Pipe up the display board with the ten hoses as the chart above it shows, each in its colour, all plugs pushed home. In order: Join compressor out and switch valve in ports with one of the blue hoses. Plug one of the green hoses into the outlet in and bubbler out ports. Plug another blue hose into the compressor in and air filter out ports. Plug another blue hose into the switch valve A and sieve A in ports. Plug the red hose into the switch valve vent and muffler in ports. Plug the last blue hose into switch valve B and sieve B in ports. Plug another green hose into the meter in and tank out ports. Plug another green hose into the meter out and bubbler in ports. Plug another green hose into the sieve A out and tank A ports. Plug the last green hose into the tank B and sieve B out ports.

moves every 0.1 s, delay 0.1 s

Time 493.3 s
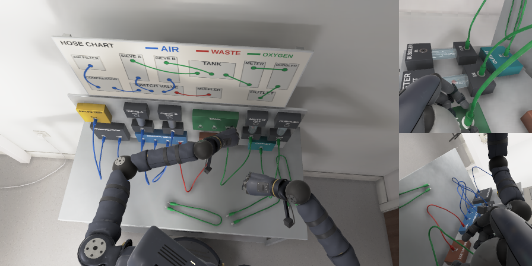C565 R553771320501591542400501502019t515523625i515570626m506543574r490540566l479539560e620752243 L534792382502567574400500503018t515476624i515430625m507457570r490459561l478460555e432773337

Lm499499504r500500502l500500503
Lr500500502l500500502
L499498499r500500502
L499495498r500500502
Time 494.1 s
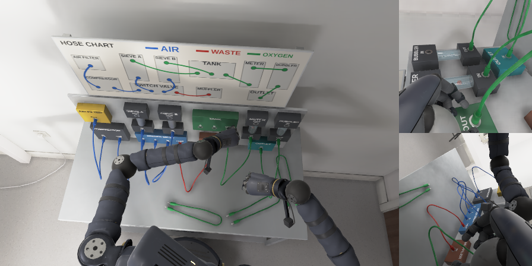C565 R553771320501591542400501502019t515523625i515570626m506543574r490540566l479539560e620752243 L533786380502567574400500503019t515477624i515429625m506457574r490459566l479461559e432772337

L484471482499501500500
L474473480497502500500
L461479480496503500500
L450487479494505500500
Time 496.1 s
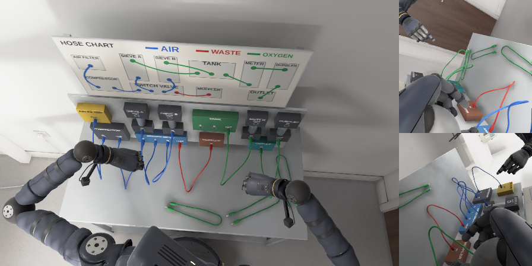C565 R553771320501591542400501502019t515523625i515570626m506543574r490540566l479539560e620752243 L442771342516590540407501536019t515477624i515429625m506457574r490459566l479461559e352755293

hold
B500500496
B500500484
B500500466
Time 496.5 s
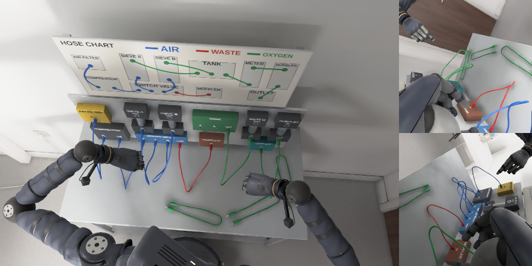C565 R554771319502591542400501503019t515523625i515570626m506543574r490540566l479539560e620752240 L444771342517590539407501538019t515477624i515429625m506457574r490459566l479461559e353755296

R502500499 L502500500 B500500450
L503500500 B500500440
B500500438
B500500444
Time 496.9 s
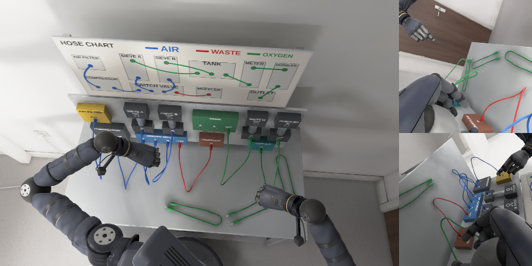C565 R568771305509591541402501520019t515523625i515570626m506543574r490540566l479539560e619752216 L464771346523590536415501553019t515477624i515429625m506457574r490459566l479461559e366755316

B500500455
B500500471
hold
R499500502 L498500501
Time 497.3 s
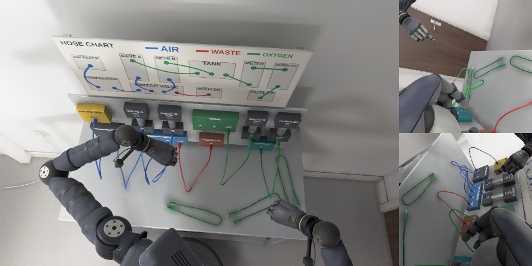C565 R575771296513591540404501529019t515523625i515570626m506543574r490540566l479539560e618752204 L475771347526591534420500560019t515477624i515429625m506457574r490459566l479461559e375755326

hold
hold
hold
R500500499
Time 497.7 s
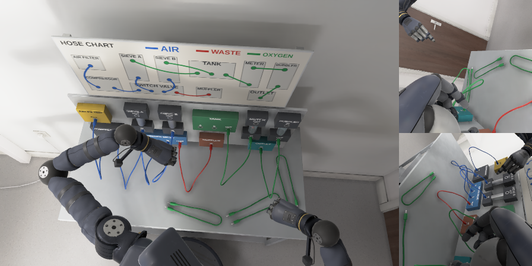C565 R575771297513591540404501529019t515523625i515570626m506543574r490540566l479539560e618752204 L474771348526590534420501560019t515477624i515429625m506457574r490459566l479461559e374755325

hold
hold
R502504501499504500500t500503500i499498500
R505509503498510501500t500505499i500495499
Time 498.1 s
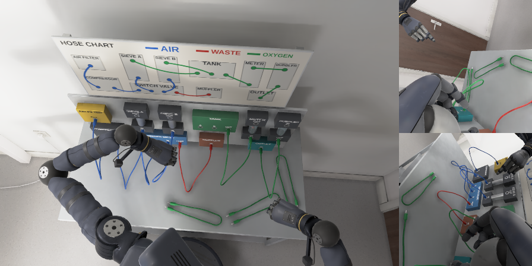C565 R575771297513591540404501529019t515523625i515570626m506543574r490540566l479539560e618752204 L474771348526590534420501560019t515477624i515429625m506457574r490459566l479461559e374755325

R509516505497517502500t501513497i501487497m500500498r500500498l500500498
R513522507496523502500t500501500i500499500m500501500r500500501l500500499
R517529509495530503500m500500501r500500501l500500501
R520533511494535505500l500500501
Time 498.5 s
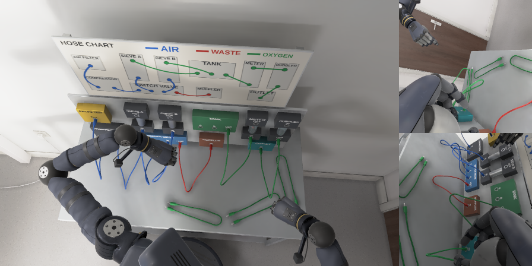C565 R581781299521594527420501560011t515528624i515565625m506544574r490540566l479539559e617753202 L474771347526590534420501560019t515477624i515429625m506457574r490459566l479461559e374755325

R521534511495536506500
R522534511496536506500
R522535511497537507500
R523535511498537507500
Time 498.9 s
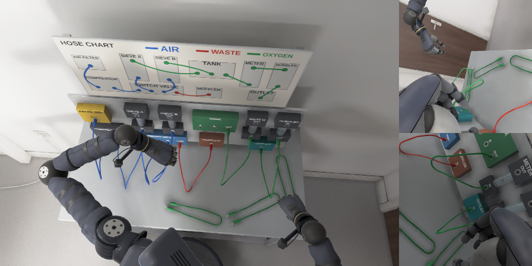C565 R589794303522597510456501590014t515527624i515567625m506543575r490540566l479539560e617755203 L474771348526590534420501560019t515477624i515429625m506457574r490459566l479461559e374755325

R523535510499537507500
R523535510499537507500
R523535509501536508500
R523535509502537508500e499515512
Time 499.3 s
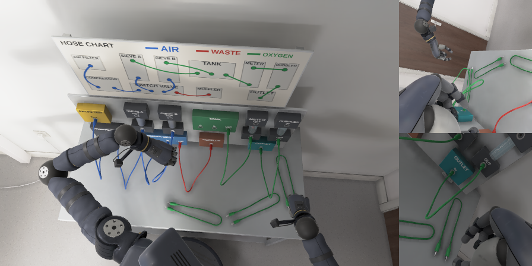C565 R599811307510599498516500599014t515527624i515567625m506543575r490540566l479539560e617763208 L474771348526590534420501560019t515477624i515429625m506457574r490459566l479461559e374755325

R524536508503537507500e498517514
R523535509504537506500e497521516
R523536508504537506500e496523516
R523536508505537505500e494525517
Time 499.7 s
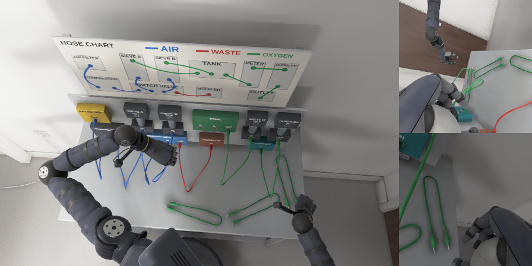C565 R609827311499600501565500576014t515527624i515567625m506543575r490540566l479539560e616771214 L474771347526590534420501560019t515477624i515429625m506457574r490459566l479461559e374755325

R522536507506536504500e493525517
R521535506507536504500
R519531506507533503500
R516527505506528501500
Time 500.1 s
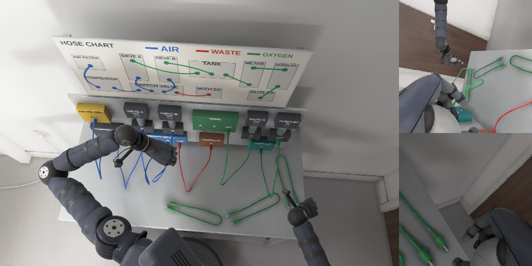C565 R617840314495599511592501539014t515527624i515567625m506543575r490540566l479539560e613779219 L474771348526590534420501560019t515477624i515429625m506457574r490459566l479461559e374755325

R511519504504520500500
R507512502502513500500
R503506501501506500500
hold
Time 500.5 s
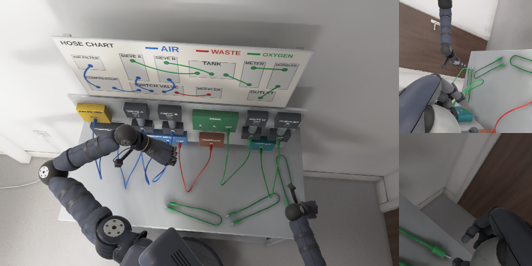C565 R621847316498599517599500513014t515527624i515567625m506543575r490540566l479539560e610787225 L474771348526590534420501560019t515477624i515429625m506457574r490459566l479461559e374755325

hold
hold
R499503503500501500500
R499507507
R498512512500501500500
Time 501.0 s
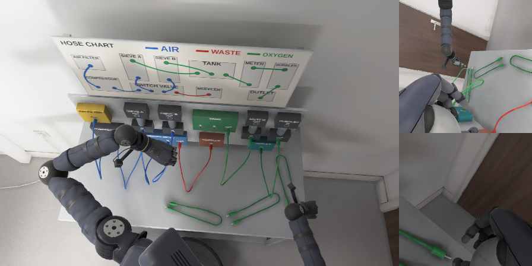C565 R621848316498598517599500512014t515527624i515567625m506543575r490540566l479539560e609787226 L474771347526590534420501560019t515477624i515429625m506457574r490459566l479461559e374755325

R499516514500502500500
R498518515500503500500
R498517513
R499514508e495504510
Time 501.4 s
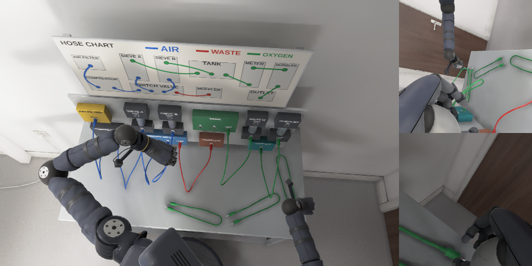C565 R621854322498599517600500509014t515527624i515567625m506543575r490540566l479539560e606791232 L474771348526590534420501560019t515477624i515429625m506457574r490459566l479461559e374755325

R500512503
R500508500501501500500
R499506499
R500503500500500500500
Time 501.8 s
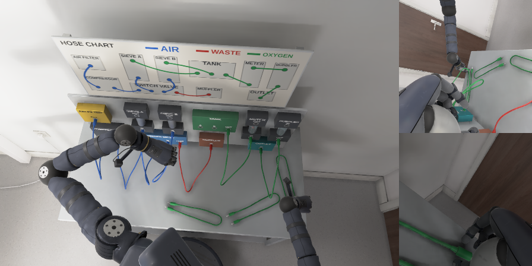C565 R620860324499598518600500508014t515527624i515567625m506543575r490540566l479539560e604793235 L474771348526590534420501560019t515477624i515429625m506457574r490459566l479461559e374755325

R500501500
hold
hold
R500503499500499500500t500505500i500496500
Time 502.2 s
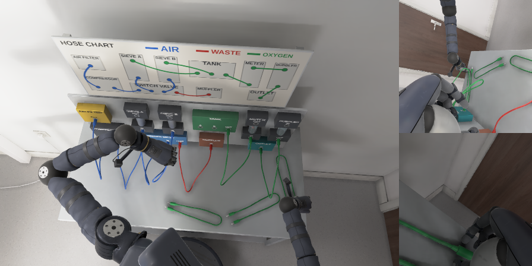C565 R620860324498598518600500508014t515527624i515567625m506543575r490540566l479539560e604793235 L474771348526590534420501560019t515477624i515429625m506457574r490459566l479461559e374755325

R499504499500497500500i500495500
Rt500506500i500495500
Rt500505500i500495500
Rt500506500i501495500
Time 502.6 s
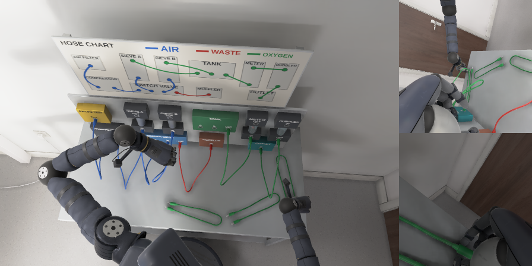C565 R619860324498598518599500511007t515530625i515561626m506543575r490540566l479539560e604793235 L473771347526590534420501560019t515477624i515429625m506457574r490459566l479461559e374755325

Rt500506500i501494500
R502505499t500508499i501494500
R502504499t500505499i500498500
R502502499t501515495i502488495m500500498r500500499l500500499
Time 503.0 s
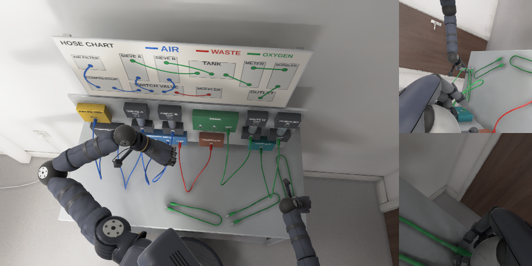C565 R620860324498598518599500511004t515532626i516557626m506543575r490540566l479539560e604793235 L473771347526590534420501560019t515477624i515429625m506457574r490459566l479461559e374755325

R502497499t502526490i504477489m500500497r500500497l501500497
R502487499t504533485i506470484m500500497
R500477500500500499500t504528488i505473486m500500497r500500497l501501497
R499466500499500499500t503520493i503481492m500500497r500500497
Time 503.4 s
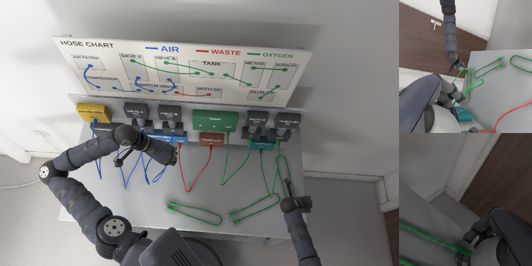C565 R620855324498598517599500511000t514535624i516556626m506544571r490540563l479539556e605792234 L474771348526590534420501560019t515477624i515429625m506457574r490459566l479461559e374755325

R499458500t502514495i502486494m500500497r500500497l500500498e510483499
R499450499497497500500t503516494i503484493m500500497r500500497l500500498e513478499
R498445497495493500500t503519493i503481492m500500497r500500497l500500498e513477498
R496441495494489499500t503523491i504478490m500500497l500501498e513475495
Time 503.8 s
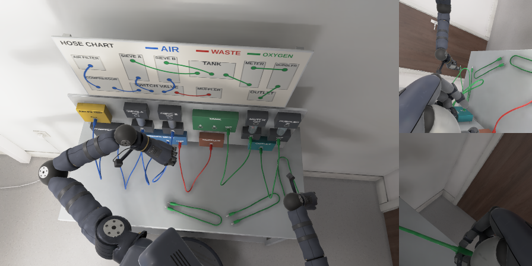C565 R619834323498599513599500515001t515534624i516557625m506544567r490540559l479540554e610783233 L474772348526590534420501560019t515477624i515429625m506457574r490459566l479461559e374755325

R494439492493484499500t504526490i505476489m500500497r500501498l500501498
R491439489492479498500t504529488i505473487m500500497
R489440488492476497500t505531486i506471484m500501498l500501499
R489440487492474496500i506470484r499501499l500501499
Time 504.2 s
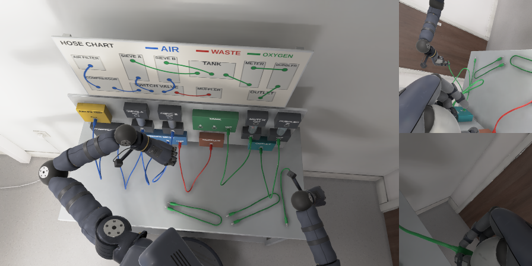C565 R616808319500600502590499543001t514535624i516556625m507544564r490541557l478541552e615772229 L474771348526590534420501560019t515477624i515429625m506457574r490459566l479461559e374755325

R489440487492474496500m500501499
R489440487492474495500r500501499e507473492
R488440487493474494500e505473496
R488441486494475494500e504474496
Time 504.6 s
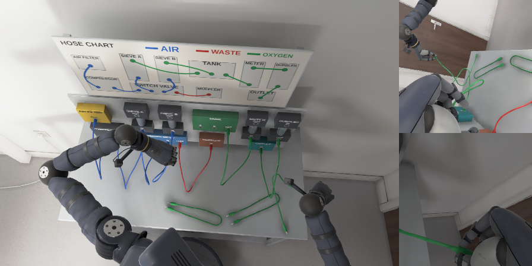C565 R611782312510599493567499574001t514535624i516556625m507545563r490542556l478542551e618760226 L474771348526590534420501560019t515477624i515429625m506457574r490459566l479461559e374755325

R488441486494475494500
R488440485495474493500
R487440486496474492500
R485441488497474491500
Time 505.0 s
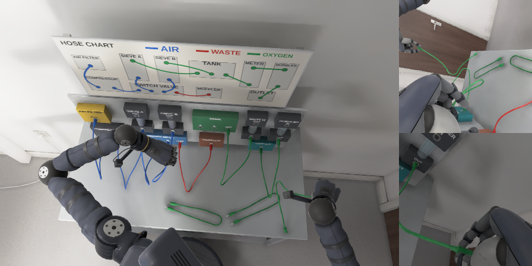C565 R607760307522597492539499592001t514535624i516556625m507545563r490542556l478542551e619753226 L474771348526590534420501560019t515477624i515429625m506457574r490459566l479461559e374755325

R482442491497474491500e499472509
R476444497498473490500t505527489i505473487r499501499e498466510
R470446505499472489500t505529487i505472485e495463516
R463448512501471488500t506530486i506470484e492464522
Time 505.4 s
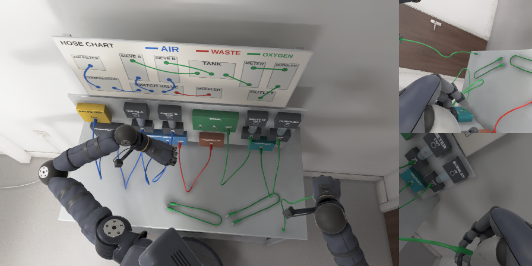C565 R597732305540592503494500600001t515535624i516556625m507545563r490543556l478542551e618737231 L474771347526590534420500560019t515477624i515429625m506457574r490459566l479461559e374755325

R458449518502471487500e489463525
R456450520504471487500
R456450520506470488500
R457450520507470488500
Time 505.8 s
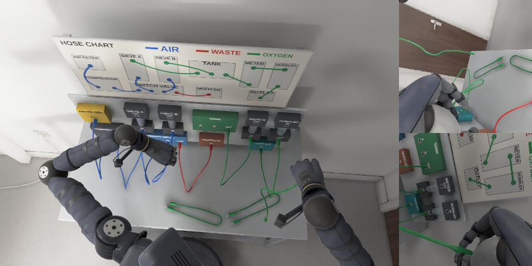C565 R581712313550583524457500590001t515535624i516556625m507545563r490543556l478542551e614725240 L474771348526590534420501560019t515477624i515429625m506457574r490459566l479461559e374755325

R458450520508470489500
R458451519509470490500
R458451519511470491500
R459451520512470493500
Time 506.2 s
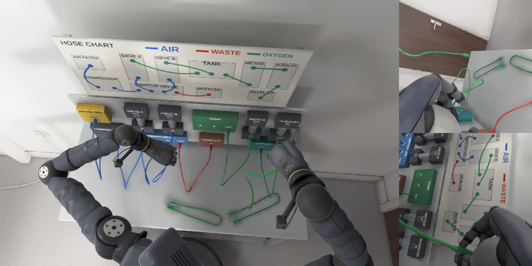C565 R562690322545570555422501562001t515535624i516556625m507545563r490543556l478542551e605715254 L474771348526590534420500560019t515477624i515429625m506457574r490459566l479461559e374755325

R461452520513470494500e476483523
R466457518512473495500e476487523
R471463515511477497500e476490523
R479474512508484498500
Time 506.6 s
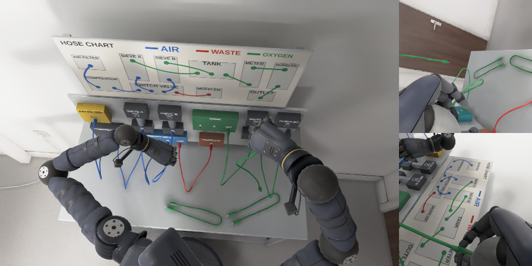C565 R544668332518554582402500521001t515535624i516556625m507545563r490543556l478542551e592706267 L474771348526590534420501560019t515477624i515429625m506457574r490459566l479461559e374755325

R487484508505490499500
R495492503503495500500t504527489i506473486
R499497500t503519494i504480492
Rt502514496i502485494
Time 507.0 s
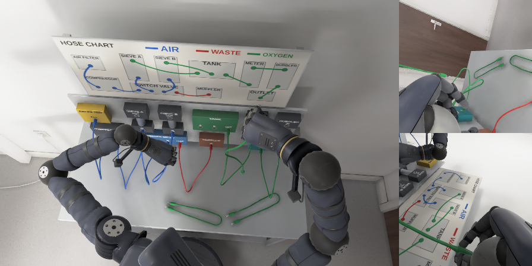C565 R540663335510550586401500512002t515534625i516556625m507545563r490543556l478542551e588705269 L474771348526590534420501560019t515477624i515429625m506457574r490459566l479461559e374755325

Ri503485494
hold
hold
hold
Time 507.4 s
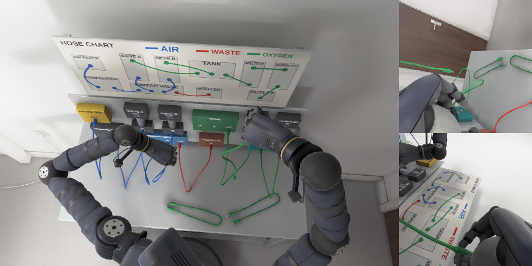C565 R540663335511550586401500512002t515533625i517556625m507545563r490543556l478542551e588705269 L474771348526590534420501560019t515477624i515429625m506457574r490459566l479461559e374755325

hold
hold
hold
hold
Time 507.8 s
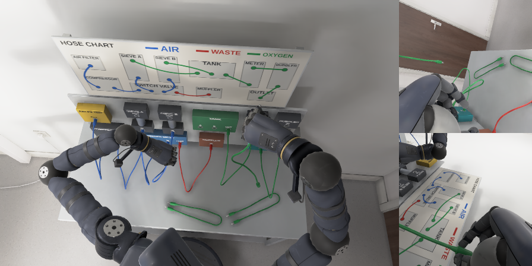C565 R540663334511550586401500512002t515533625i517556625m507545563r490543556l478542551e588705269 L474771348526590534420501560019t515477624i515429625m506457574r490459566l479461559e374755325

hold
hold
hold
hold
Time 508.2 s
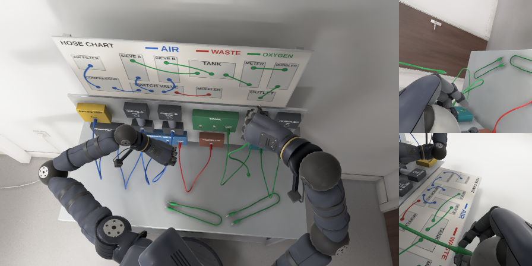C565 R540663335511550586401500512003t515533625i517556625m507545563r490543556l478542551e588705269 L474771348526590534420501560019t515477624i515429625m506457574r490459566l479461559e374755325

hold
hold
Rt503516495i501486494
hold
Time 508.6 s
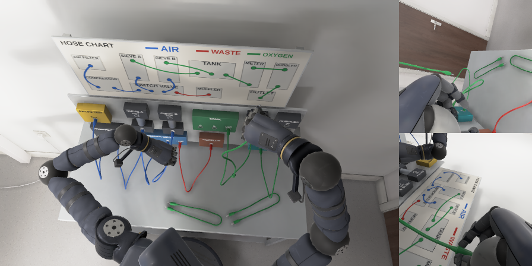C565 R540663334511550586401500512003t515533625i516556625m507545563r490543556l478542551e588705269 L474771348526590534420501560019t515477624i515429625m506457574r490459566l479461559e374755325

hold
hold
hold
hold
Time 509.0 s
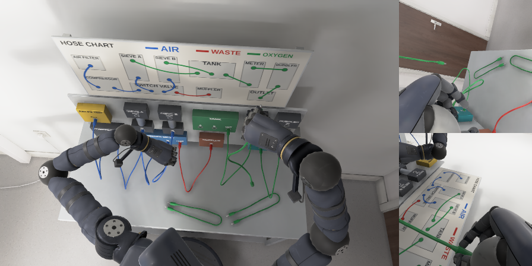C565 R540663334511550586401500512003t516533625i516556625m507545563r490543556l478542551e588705269 L474771348526590534420501560019t515477624i515429625m506457574r490459566l479461559e374755325

hold
hold
hold
hold
